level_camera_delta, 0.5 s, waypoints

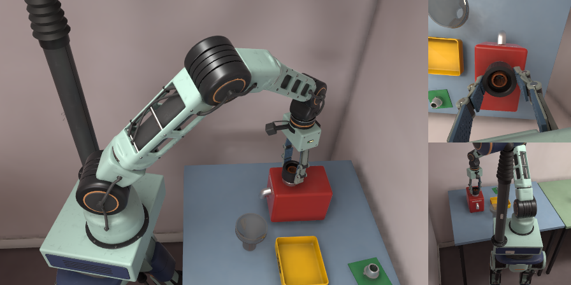R 227 860 773, 1 100 0, -39 1 92, 57. Base. Camera 1049, 0 70 72, 100 0 0

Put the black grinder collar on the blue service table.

R493452503500502500491 B500500500
